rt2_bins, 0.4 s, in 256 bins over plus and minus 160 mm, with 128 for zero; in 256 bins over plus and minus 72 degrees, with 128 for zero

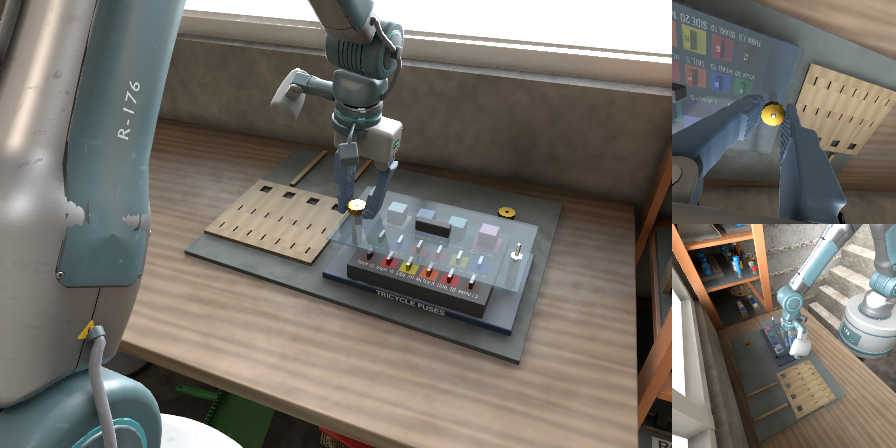R 569 40 96, 0 11 -99, 1 99 11, 26. Base. Camera -29 -254 559, 71 37 -60, 44 -90 -4

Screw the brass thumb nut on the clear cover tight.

0 135 124 128 128 128 47 255 128 128 128
